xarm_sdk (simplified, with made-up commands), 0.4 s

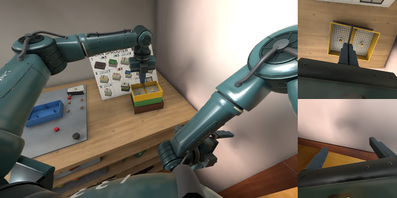R 352 -171 93, 48 -82 -33, 38 -15 91, 110. L 576 182 172, 13 8 -99, 49 -87 -1, 1. Base. Camera 110 21 488, 72 19 -67, 26 -97 0
right.set_servo_cartesian([352.4, -170.7, 93.0, 109.7, 13.8, 35.1])
right.set_gripper_position(850)
left.set_servo_cartesian([576.2, 181.9, 171.8, -179.6, -8.7, 29.6])
left.set_gripper_position(10)
base.move(0.0, 0.0, 0.0)

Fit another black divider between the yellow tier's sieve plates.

right.set_servo_cartesian([352.3, -170.4, 92.9, 109.7, 13.9, 35.2])
left.set_servo_cartesian([581.3, 160.9, 166.8, -179.6, -8.5, 30.9])
left.set_gripper_position(0)
base.move(-0.1, 0.0, 0.0)
